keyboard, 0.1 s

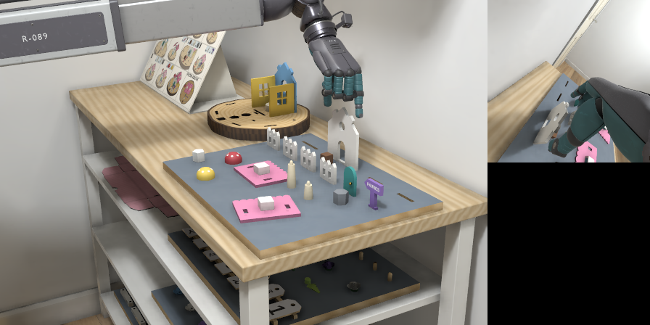R 184 370 1256, 0 100 0, 44 0 -90, 60, tips 15 -6 122, 15 101 119, 6 36 86, -9 31 79, -18 32 70. Base. Camera 505, -1 36 93, 100 3 0

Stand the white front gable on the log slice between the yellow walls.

> f4 j1 x12 thumb 0 4 0 index 0 -4 1
